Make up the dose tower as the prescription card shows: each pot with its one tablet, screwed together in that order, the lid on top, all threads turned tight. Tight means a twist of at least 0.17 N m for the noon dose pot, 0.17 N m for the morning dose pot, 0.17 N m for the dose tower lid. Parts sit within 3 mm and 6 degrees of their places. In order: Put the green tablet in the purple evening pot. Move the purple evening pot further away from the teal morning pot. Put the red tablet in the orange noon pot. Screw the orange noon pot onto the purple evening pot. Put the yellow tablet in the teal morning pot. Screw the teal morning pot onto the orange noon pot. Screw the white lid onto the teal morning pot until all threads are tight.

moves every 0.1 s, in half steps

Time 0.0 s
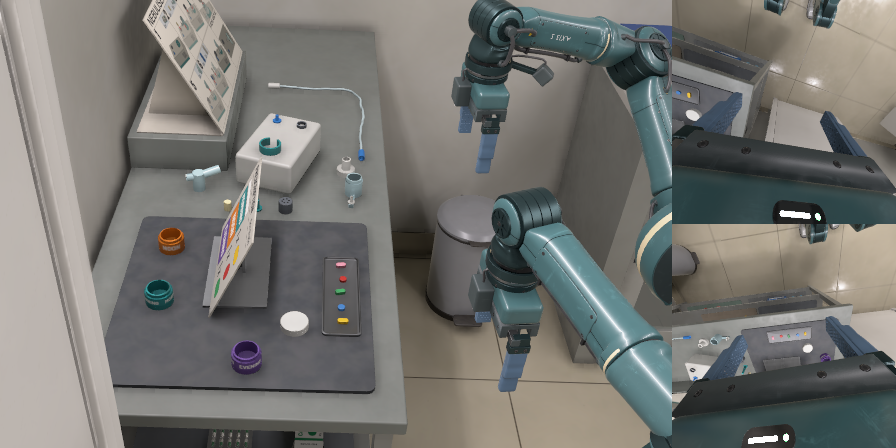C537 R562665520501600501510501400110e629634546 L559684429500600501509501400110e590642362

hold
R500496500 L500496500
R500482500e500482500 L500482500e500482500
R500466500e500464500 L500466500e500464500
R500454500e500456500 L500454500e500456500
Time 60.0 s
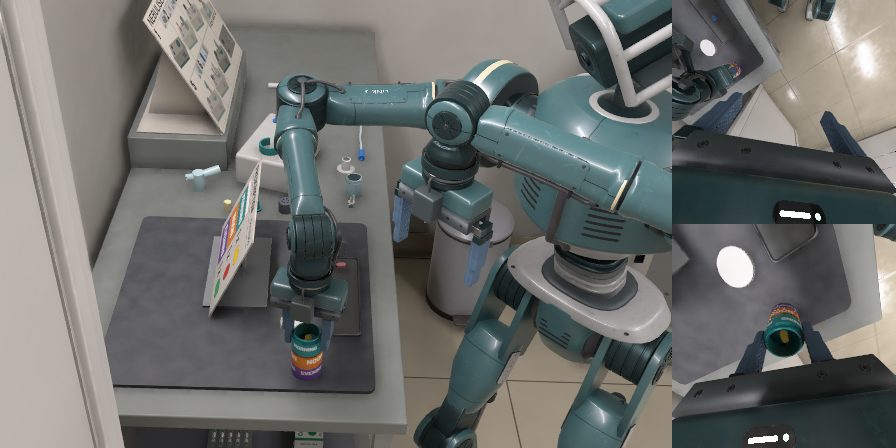C537 R499731476500600501594500465049e492663549 L540664451499600501570501428110e606621419

R500512500500606500500
R500512500500618500500
R500512500500620498500
R500512500500620498500
R500512500500620500500e500500502
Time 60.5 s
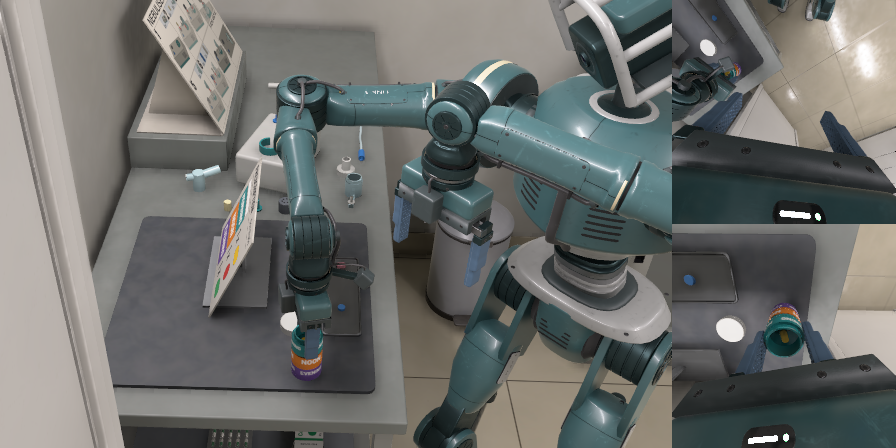C537 R499731476501600501523500403049e492663549 L540664451499600501570501428110e606622419

R500512502500620500500
R500512502500620500500
R500512502500620500500
R501512502498618500500
R502512500498618500500e500502500
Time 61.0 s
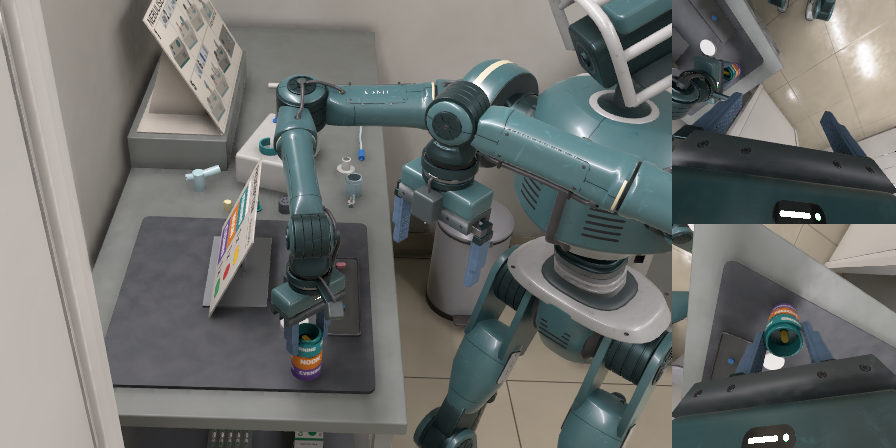C537 R499732476501600499416500445049e492664550 L540664451499600501570501428110e606621419

R502512500500620498500
R501512502500620498500
R501512502500620500500
R502512500500620500500
R502512500500620498500e500504500
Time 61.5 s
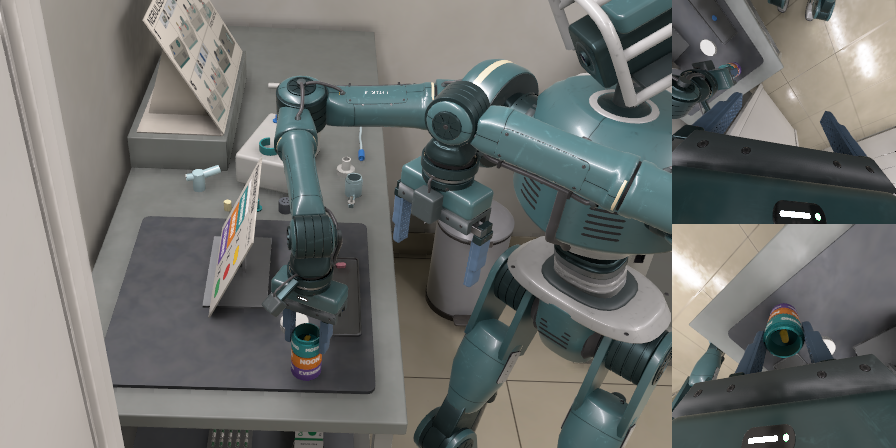C537 R499732476500600499414500551049e492664550 L540664451499600501570501428110e606621419

R502512500499620498500e500502500
R502512500500620500500e500500502
R502512500500620498500
R502512500499620498500
R502512500498620500500
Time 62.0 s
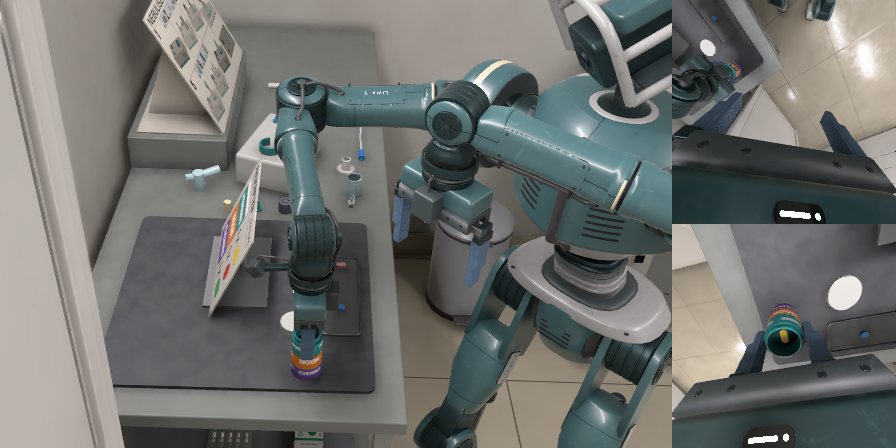C537 R499732476499600500509501600049e492664550 L540664451499600501570501428110e606622419

R502512500500620498500
R502512500500620498500e500506500
R502512500498616500500e500502500
R502512500500594500500
R502510500500568498500
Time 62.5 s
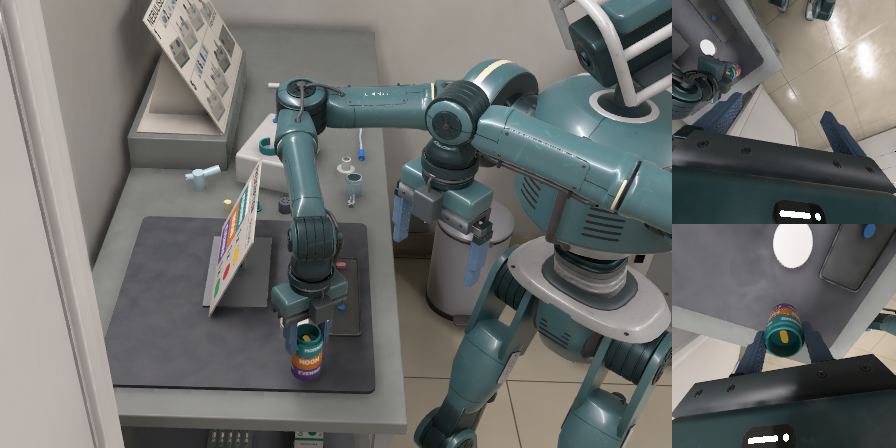C537 R499732476499600501585500553049e493665549 L540664451499600501570501428110e606621419

R502510500500538498500
hold
hold
R502510500500500500514 L498500500500500500464
hold
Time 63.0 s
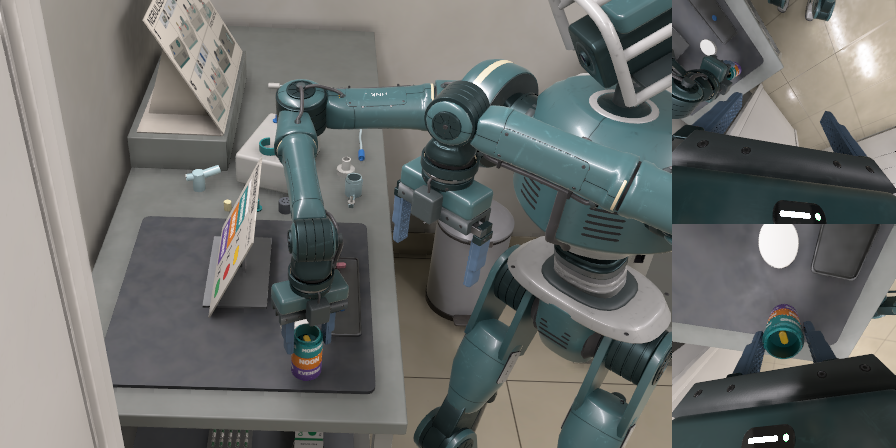C537 R499733477499600501592500538053e493665549 L540664451499600501570501428110e606621419

hold
hold
R500500500
hold
hold
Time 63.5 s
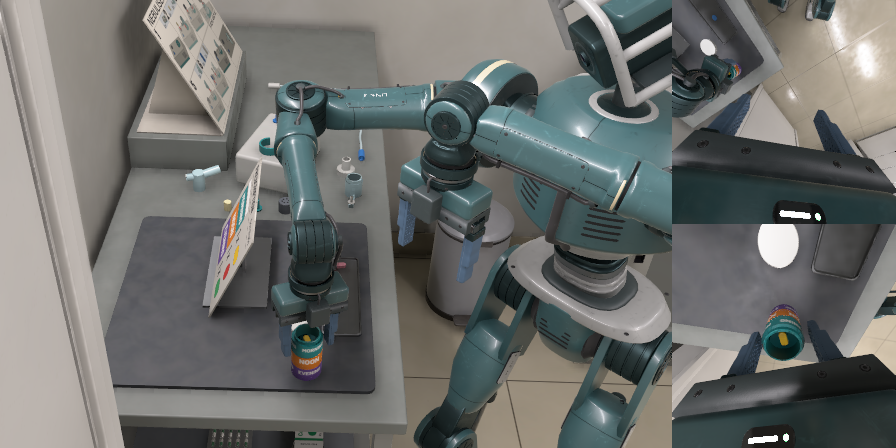C537 R499733476499600501592500538063e493666549 L539664451499600501570501428085e606621419

hold
hold
hold
R500498500500498500500 L500504502502500500500
R500488500500478500500 L490522508513496499500
R500476500500454500500 L479544517526490496500
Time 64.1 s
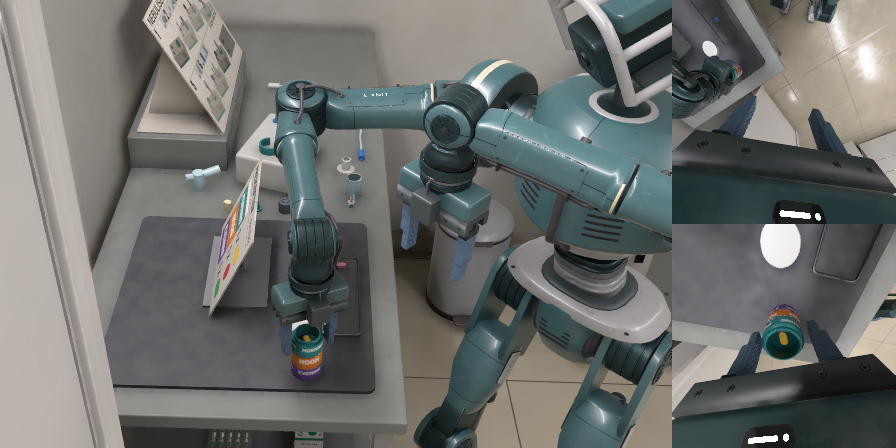C537 R499732477499600501590500545063e493665549 L539665451499600504570504429074e605623418

R498464500500428500500 L464568528541482494500
R499456504500408500500 L453584538552476491500
R495450528500400498500 L448592540554470489500
R488450555500398498500e504474557 L446592540554466491500
R483478584500396500500 L445590538552462491500
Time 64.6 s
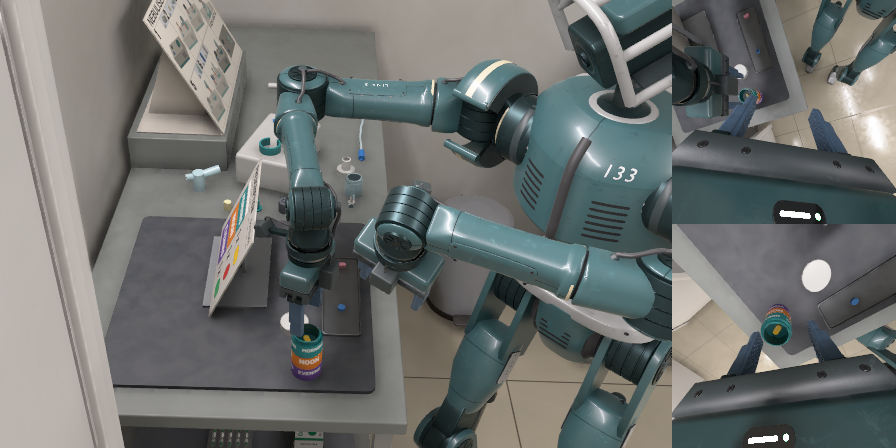C537 R497720482500600500528500596063e493660557 L526688461501587549586524455074e597646414

R481516598500396500500 L446588532551458488500e485596496
R482560586500396498500 L447590523547454487500
R487584561502398499500 L448594518543454486500
R493580533502418500500 L452596510539452485500
R497558514500442500500 L455598505535452484500
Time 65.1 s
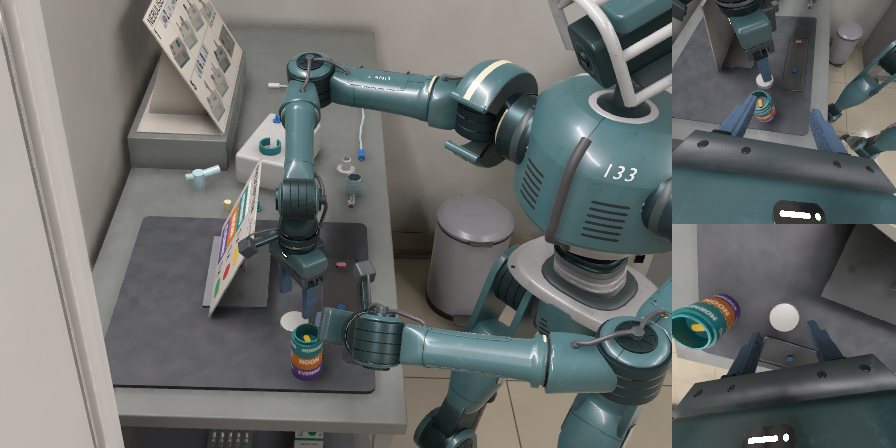C537 R494733501501600500446501584063e497665575 L513710467486562577597523500074e595673414

R499530504500468500500 L461600498531452483500
R500510500 L468598496527454482500
L479582495520464485500
L486560497513474489500
L492532498505486495500
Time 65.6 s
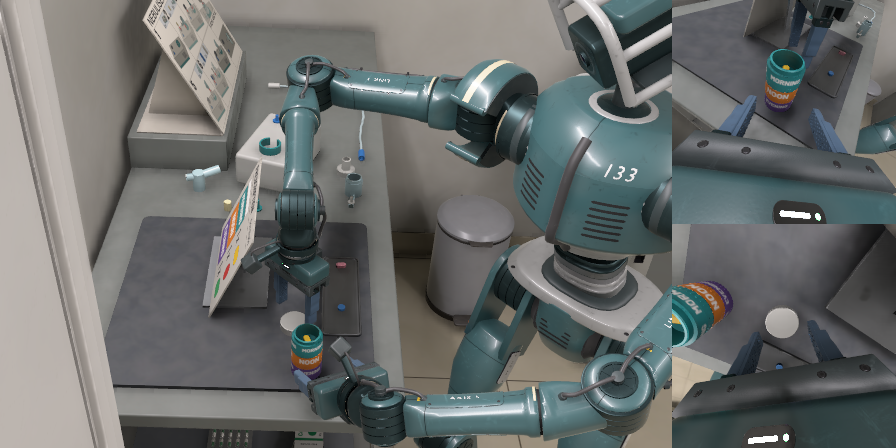C537 R493739502501600500430501571063e497666575 L504737466461545580590501543074e598692419

hold
hold
hold
R499506496 L495504505
R498512493 L488506514
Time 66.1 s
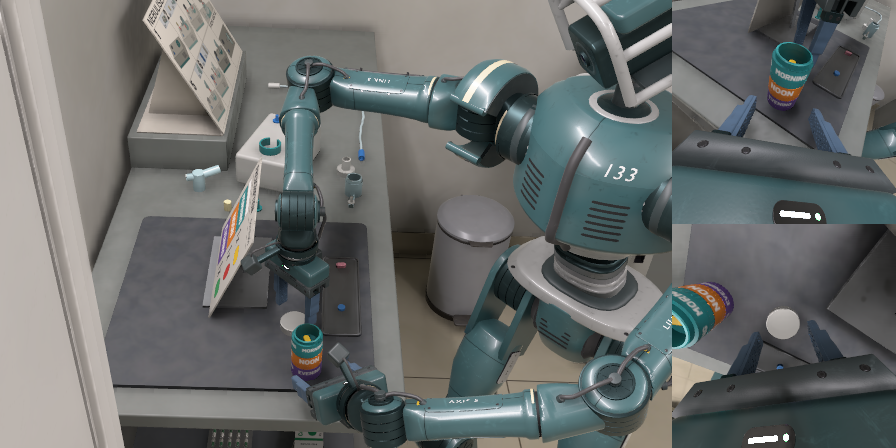C537 R493739501501600500430501571063e496666574 L503738466460545579589500545074e597692420

R499518496 L481510526
R499522498 L479514534
R498526500 L483516535
R500528500 L485514527
R500518500 L492512516
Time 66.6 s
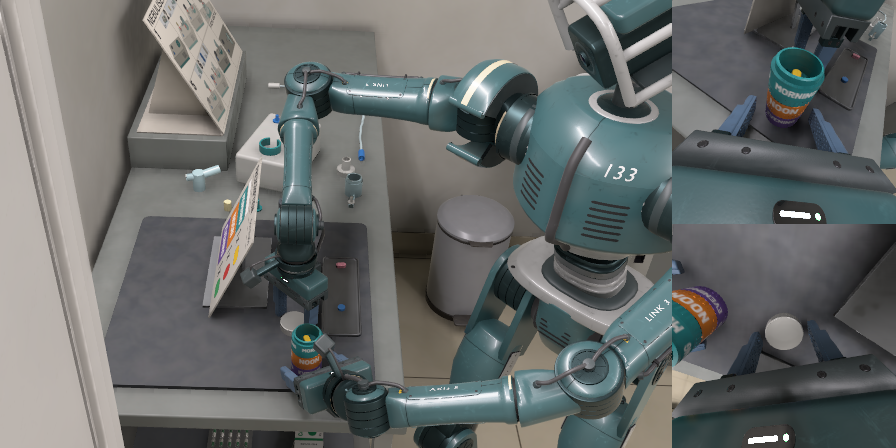C537 R493745501501600500430501571063e496668573 L499742474460545580589500545074e592694428

L497510505
R500500500 L500506500
L500502500
hold
hold
R500500500500500500480 L500500500500500500466
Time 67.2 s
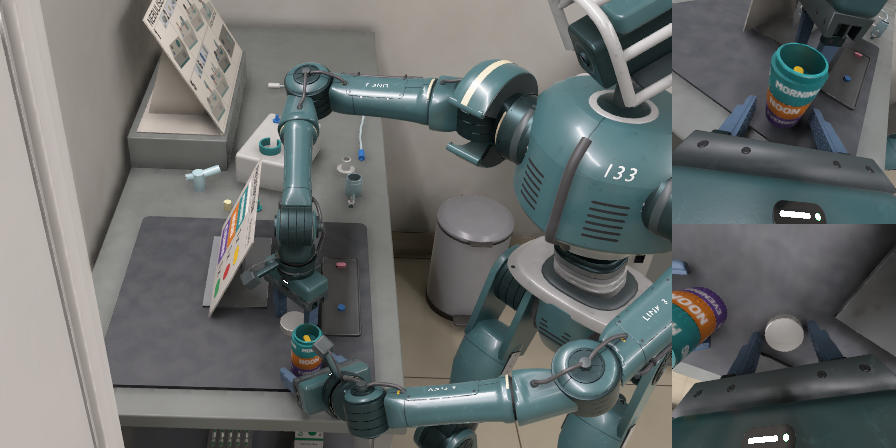C537 R493746501501600500430501571063e496669572 L498743474460545580589500545074e591695429

hold
hold
hold
hold
R500500500500500500491
R500498500
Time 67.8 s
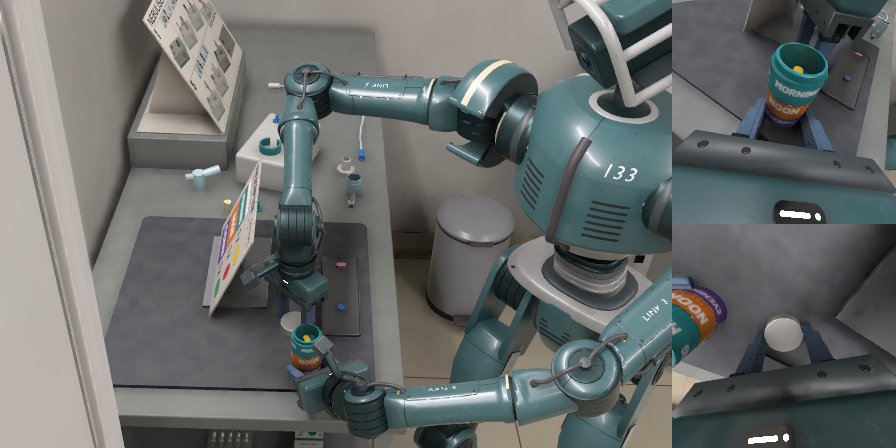C537 R493746501501600500430501571049e496669572 L498743474460545580589500545049e591695429

R500488500
R500478500500496502500
R504474499500476500500
R509474496500450500500e499486498
R516472494500422500500e498482493
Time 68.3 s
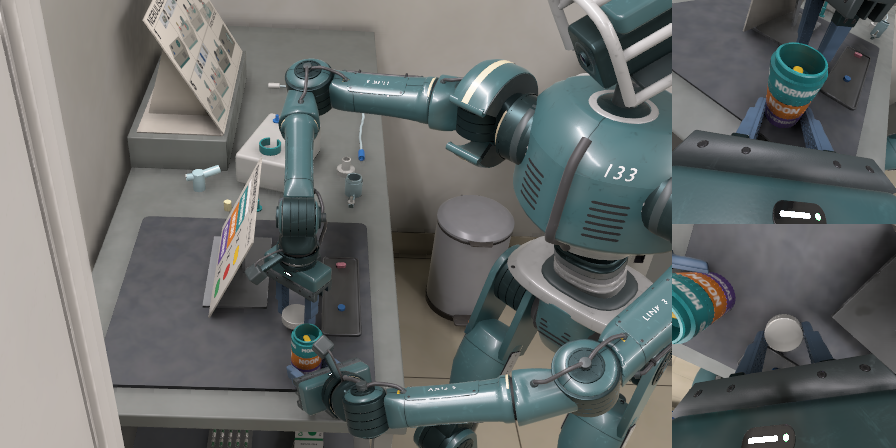C537 R494741501500600500418501557049e496666573 L498743474460545580589500545049e591695429

R523468489502400500500
R528464487502390500500
R531460483500386500500
R532460479500386500500
R531460475502388500500e492484475
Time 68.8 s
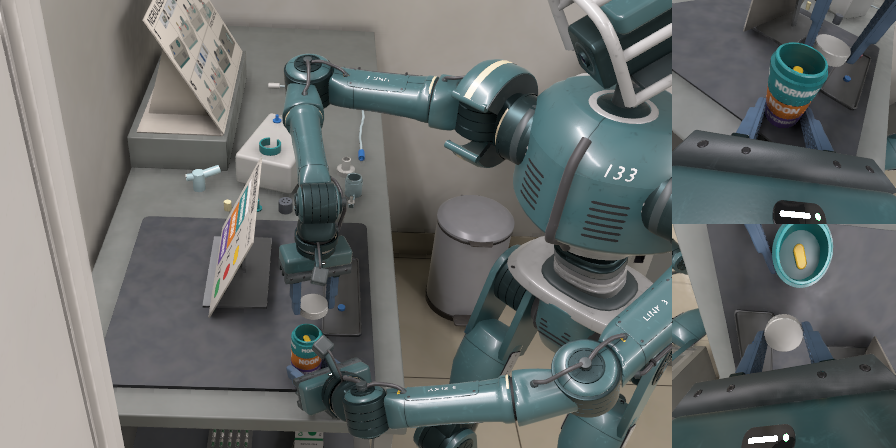C537 R502731497500600500408500460049e495663570 L498743474460545580589500545049e591695429

R526460470502388500500e493480469
R523462467500388498500e492482465 Le499494496
R516464461500388498500e493484461
R508468454500386500500
R496476451500386500500
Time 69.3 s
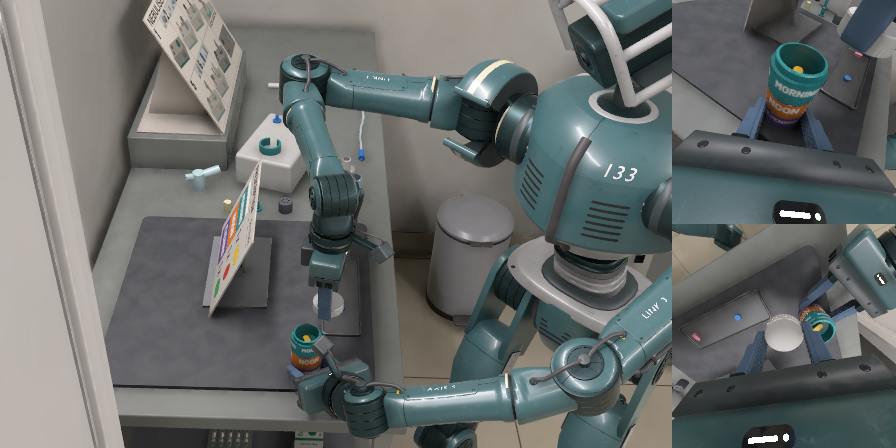C537 R507721487500600500491500400049e493659560 L498743475460545580589500545049e591694429

R486482451500388500500
R478490455500388500500
R475498461500386500500e499496463
R475504469500386500500e500500469
R477508476500390502500e500504475
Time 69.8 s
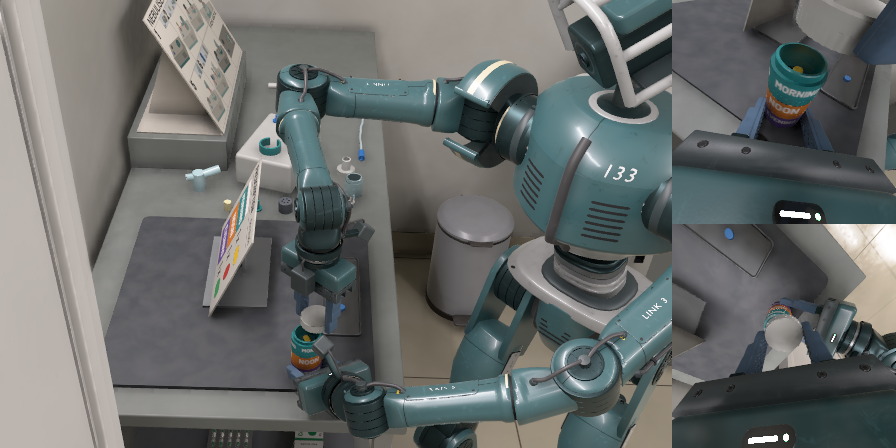C537 R502718476501600500576499435049e493658549 L498743475460545580589500545049e591694429

R483510485500410502500e500506484
R490510491500436500500e501502490
R495506497500466500500e500500498
R498502500500488500500
hold
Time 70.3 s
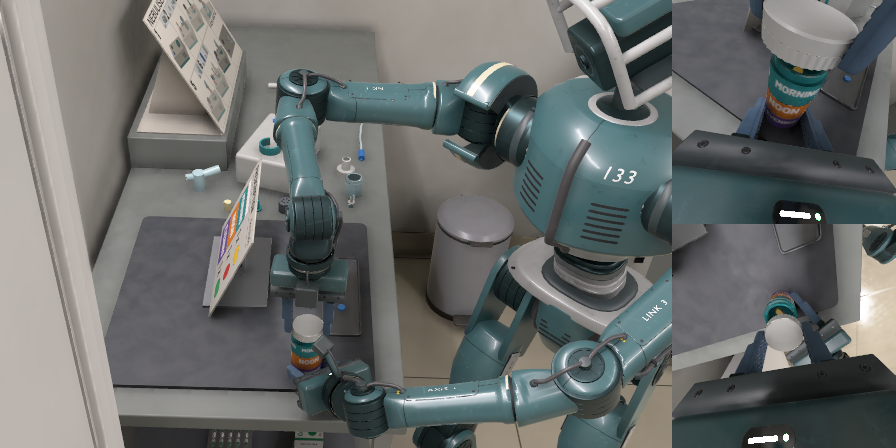C537 R499720473501600500600499491049e493659547 L498743475460545580589500545049e591695428

hold
R499504510
R499510518500500502500
R498516516
R499518510
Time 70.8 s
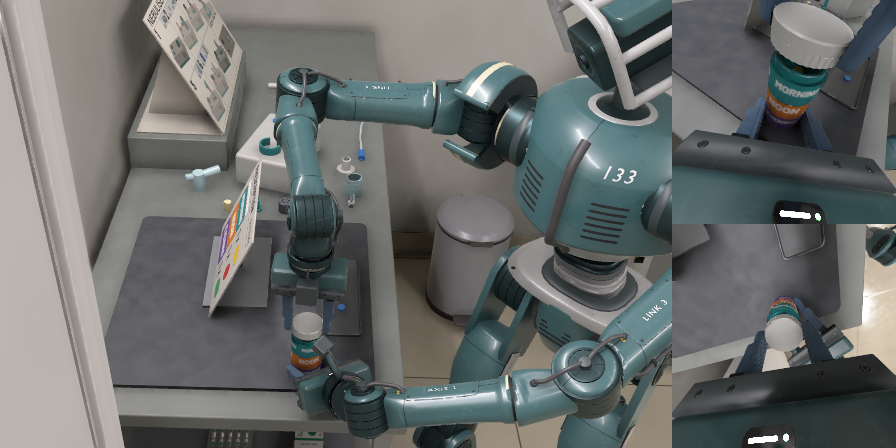C537 R499722475500600500600500491049e493660550 L498743475460545580589500545049e591695428

R499518504
R500516502
R500512500
R500508500500504500500
R500506500500526502500
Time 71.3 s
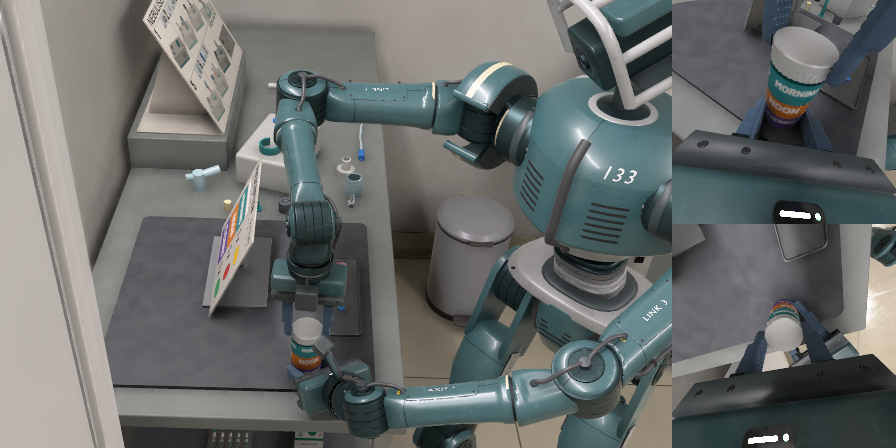C537 R499725476500600500600500490049e492661550 L498743475460545580589500545049e591695428

R500506500500552502500
R500506502500582500500
R498506501500606500500
R498506501500618500500
R500506502500620500500e500496500
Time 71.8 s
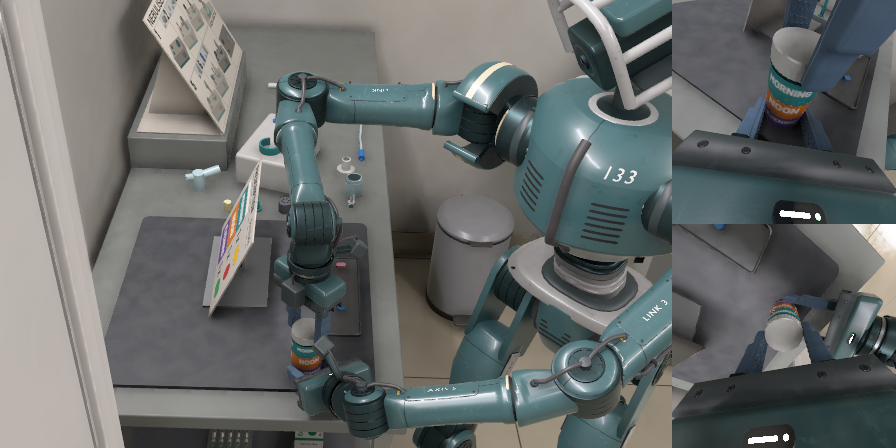C537 R498726476500600500563500422049e492662550 L499743474460545580589500545049e591695428

R500506502500620500500
R500506502500620500500
R500506502500620500500
R500506500500620500500
R500506500500620500500e500500500
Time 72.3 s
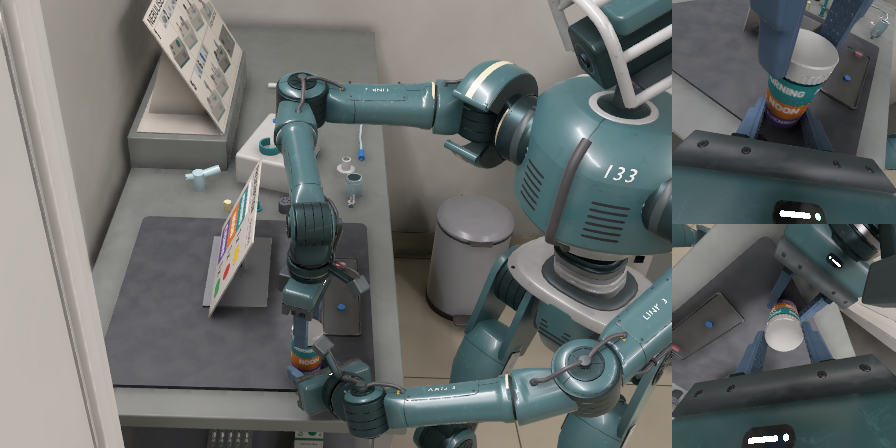C537 R499726476500600500468500405049e492662550 L499743474460545580589500545049e591694429

R500506502500620500500
R500506502498620500500
R500506502498620500500
R498506500500620500500e498500500
R498506500500620500500
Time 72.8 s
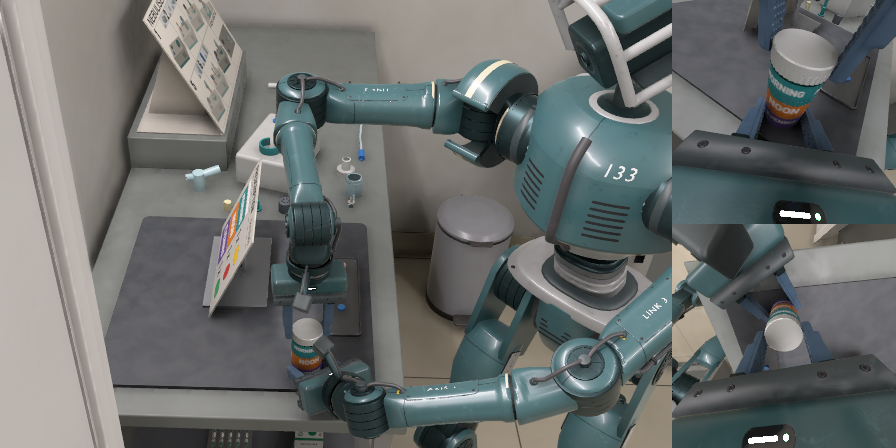C537 R499726476501600500400501498049e492662550 L499743474460545580589500545049e591694429

R500506502500620500500
R500506502500620500500
R500506500500620500500e498500500
R500506500500620500500
R500506500500620500500
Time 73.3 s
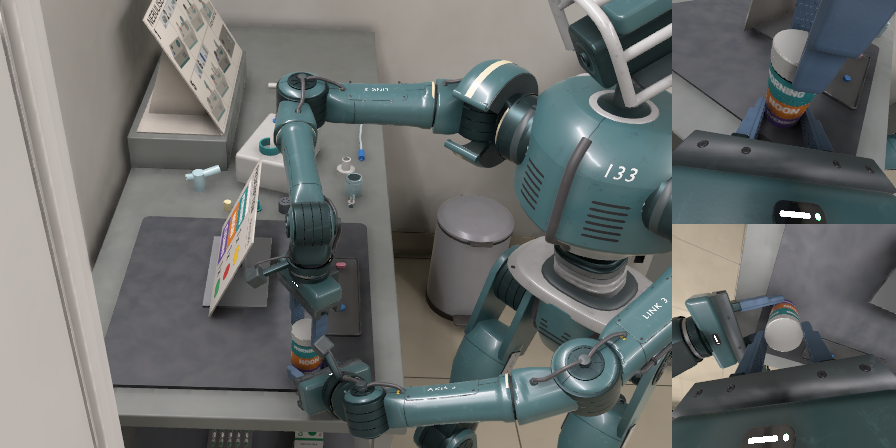C537 R499726476501600499454501589049e492662551 L499743474460545580589500545049e591694429

R498506500500620500500e498500501
R498504500500620500500
R498504500500620500500
R498502501498620500500
R500500502498616500500e498498501
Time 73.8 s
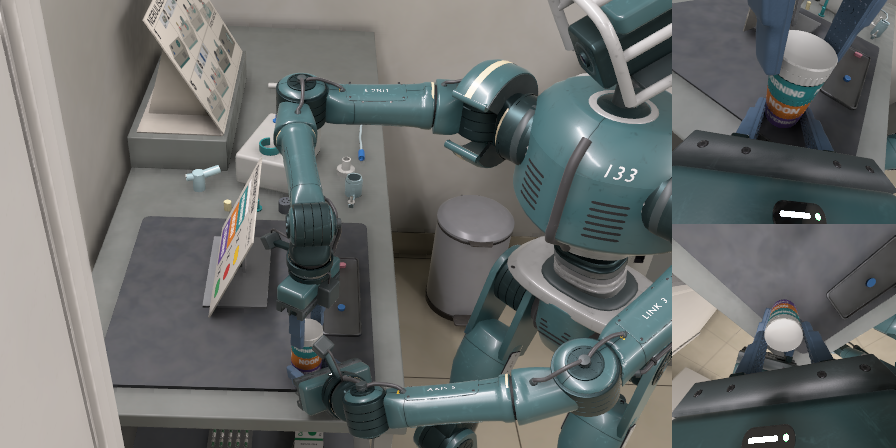C537 R499726476501600499560500580049e492663551 L498743475460545580589500545049e591694429

R500500500500594500500
R500500498500568500500
R500500498500536500500
R500500500500512500500
hold
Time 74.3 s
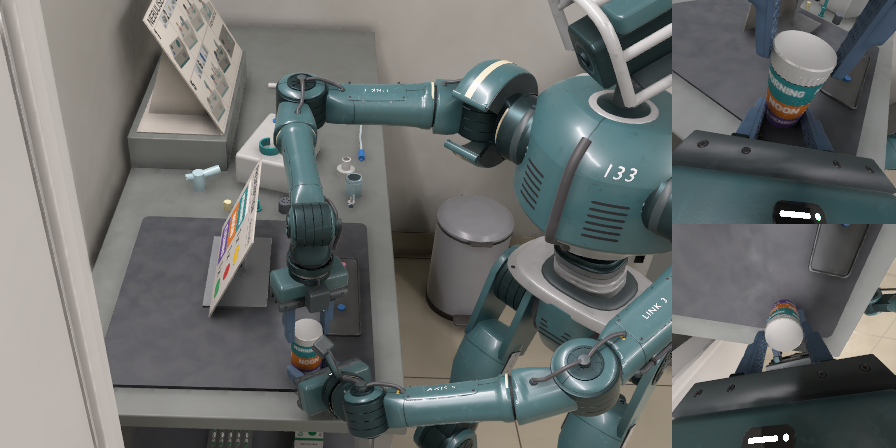C537 R499726476500600500592500538049e492662550 L498743475460545580589500545049e591694429

hold
R500500500500500500510
R500500500500500500509
hold
hold
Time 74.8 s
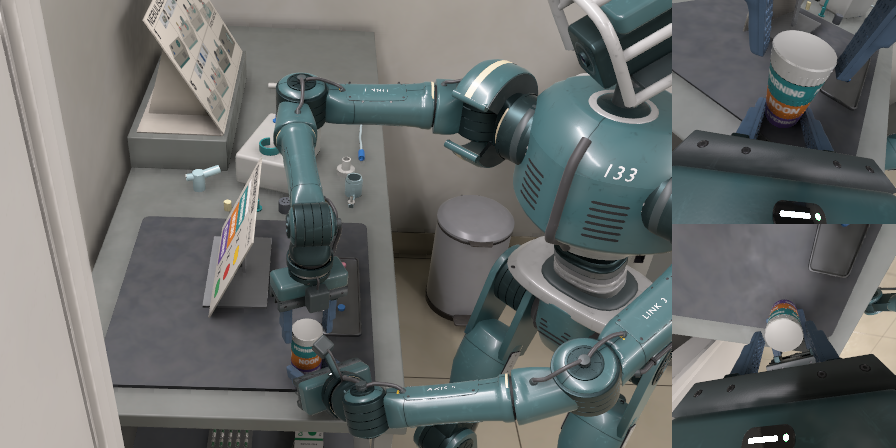C537 R499726476500600500592500538058e492663551 L498743475460545580589500545049e591694429

R500500500500488502500
R500500500500466502500
R500498500500440500500
R500498500500416500500
R500500500500400500500e498496500
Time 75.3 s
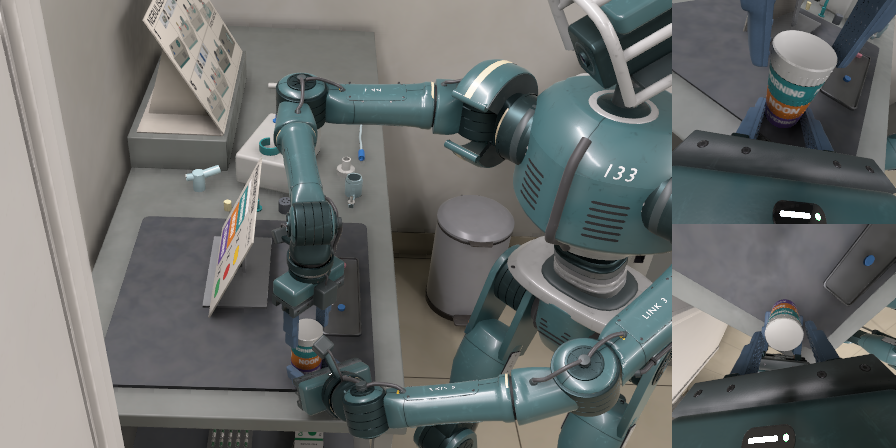C537 R498726476500600499561501579058e492663551 L498743475460545580589500545049e591694429

R500500500500394500500
R500500500500394500500
R500500500500396500500
R500500500502394500500
R500500500502394500500e499496498
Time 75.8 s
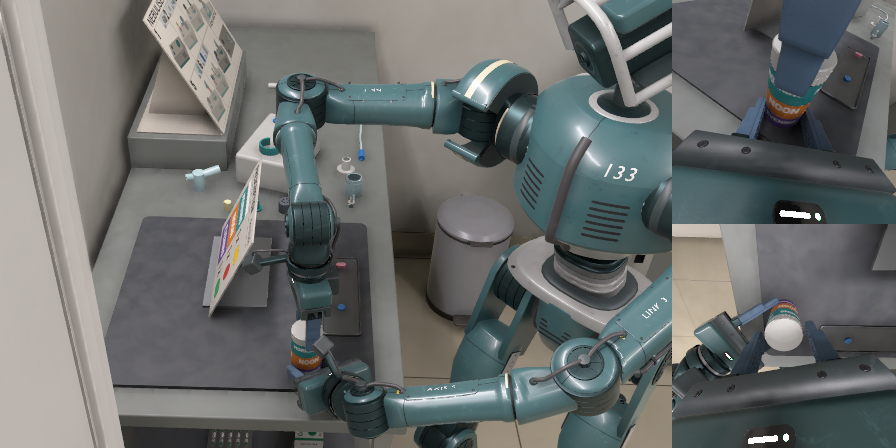C537 R499726476501600500466501594058e492663551 L498743475460545580589500545049e591694429

R500500500500394500500
R500498500500394500500
R500500502500396500500
R500500500500394500500e498496500
R500500500500406500500
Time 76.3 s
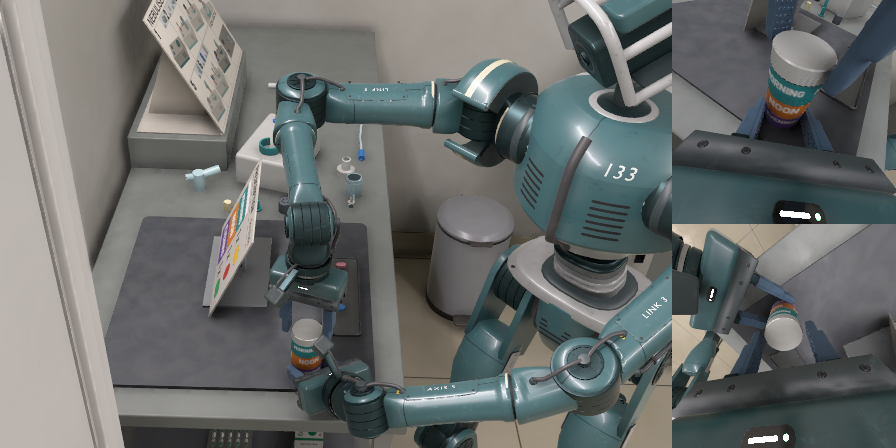C537 R499726476501600500405501532058e492662550 L498743475460545580589500545049e591694429

R500498500500428500500
R500500500500454500500
R500500500500480500500
hold
hold
R500500500500500500485
